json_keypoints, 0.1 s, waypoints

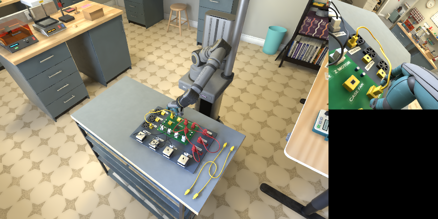R 477 77 899, 0 -1 -100, 2 -100 1, 20, tips 13 17 104, 13 62 105, 6 37 61. Base. Camera 1077 543 1758, -51 -45 -73, -62 78 -5
{"arm": {"points": [477.9, 77.6, 1019.5, 476.8, 96.6, 899.3, 477.8, 56.9, 899.6], "thumb": [12.8, 17.3, 104.3], "index": [13.0, 62.2, 105.2], "middle": [5.6, 37.1, 60.6]}, "base": [0.0, 0.0, 0.000]}

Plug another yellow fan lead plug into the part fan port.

{"arm": {"points": [478.9, 78.2, 1018.1, 477.6, 97.6, 898.1, 478.6, 57.7, 898.2], "thumb": [12.6, 17.2, 104.3], "index": [13.0, 61.2, 105.2], "middle": [5.6, 36.1, 62.2]}, "base": [0.2, -0.2, 0.000]}
